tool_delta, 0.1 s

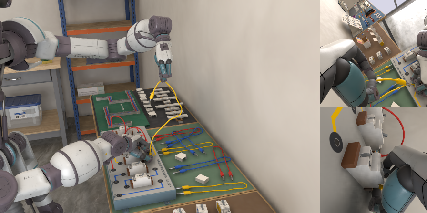R -61 789 1328, 73 68 11, -1 -16 99, 0, tips 21 44 132, 27 70 134, 9 55 79. L -1 466 1407, 0 100 -4, -24 3 97, 0, tips 24 -48 134, 28 -64 136, 9 -56 78. Base. Camera 843, -1 38 92, 100 4 0

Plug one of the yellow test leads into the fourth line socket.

R500499500500500500500t506515492i503486492m500500503 L499500501500500500501t504476485i505521484m500500500 B500500500
